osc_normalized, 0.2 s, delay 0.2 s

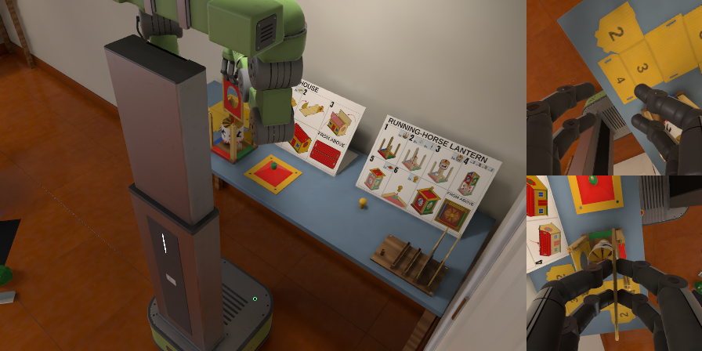R 355 163 374, -1 -1 -100, -99 17 0, 0, tips 18 -6 146, 18 8 146, -18 8 145, -18 -6 146. L 337 505 282, 0 0 -100, 84 -55 0, 39, tips 18 28 146, 18 -27 147, -18 -27 147, -18 27 147. Base. Camera -667 -729 1160, 59 44 -68, 62 -78 4

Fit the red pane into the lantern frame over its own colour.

[-0.024, 0.051, -0.045, -0.004, -0.008, 0.040, 1.00, 0.000, 0.000, 0.000, 0.000, 0.000, 0.000, 0.000, 0.000, 0.000, 0.000, 0.000, 0.000, 0.000, 0.000, 0.000, 0.000, 0.000, 0.000, 0.38, 0.000, 0.000, 0.000, 0.000, 0.000, 0.000, 0.000, 0.000, 0.000, 0.000, 0.000, 0.000, 0.000, 0.000, 0.000]
